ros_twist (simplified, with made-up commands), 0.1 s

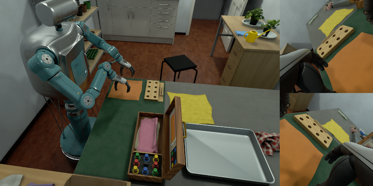R 406 33 90, 0 0 -100, 100 1 0, 72, tips 15 3 125, 21 90 126, 4 90 125. L 406 231 90, 1 0 -100, -100 0 -1, 72, tips 15 -3 124, 21 -90 126, 4 -90 126. Base. Camera 665 -941 927, -10 75 -66, 99 13 0

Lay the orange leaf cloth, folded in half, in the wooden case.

right_twist: {linear: {x: 0.000, y: 0.000, z: 0.000}, angular: {x: 0.00, y: 0.00, z: 0.00}}
right_gripper: {position: 0.072}
right_thumb: {thumb_x: 0.000, thumb_y: 0.000, thumb_z: 0.000}
right_index: {index_x: 0.000, index_y: 0.000, index_z: 0.000}
right_middle: {middle_x: 0.000, middle_y: 0.000, middle_z: 0.000}
left_twist: {linear: {x: 0.000, y: 0.000, z: 0.000}, angular: {x: 0.00, y: 0.00, z: 0.00}}
left_gripper: {position: 0.072}
left_thumb: {thumb_x: 0.000, thumb_y: 0.000, thumb_z: 0.000}
left_index: {index_x: 0.000, index_y: 0.000, index_z: 0.000}
left_middle: {middle_x: 0.000, middle_y: 0.000, middle_z: 0.000}
cmd_vel: {linear: {x: 0.002, y: 0.055}, angular: {z: 0.00}}
